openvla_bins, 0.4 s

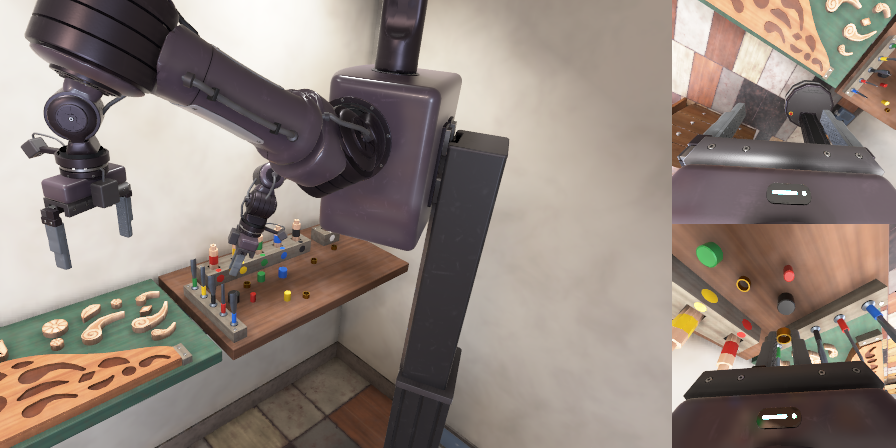R -284 124 1226, -42 85 31, 24 44 -87, 20. L -382 32 705, -9 90 43, 36 -37 86, 110. Base. Camera 765, 9 -90 -43

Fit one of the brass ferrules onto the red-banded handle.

89 75 161 128 128 128 23 128 128 128 128 128 128 255 128 128 128
